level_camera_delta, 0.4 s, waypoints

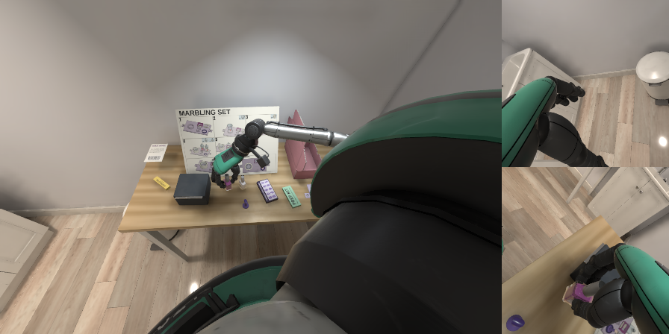R -69 493 335, 0 100 0, -93 0 -37, 18, tips 15 30 124, 24 62 125, 6 64 125, -10 43 56, -22 42 51. L -606 335 -39, 0 100 0, 63 0 -78, 96, tips 15 12 123, 21 -106 124, 4 -106 125, -13 -107 122, -28 -104 102. Base. Head -39 49. Camera 638, 2 77 64, 100 -3 0

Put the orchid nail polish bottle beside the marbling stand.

R500500500500500500485t502517495i499491497m500492497r500499500l501500500 L500500500 B505513472
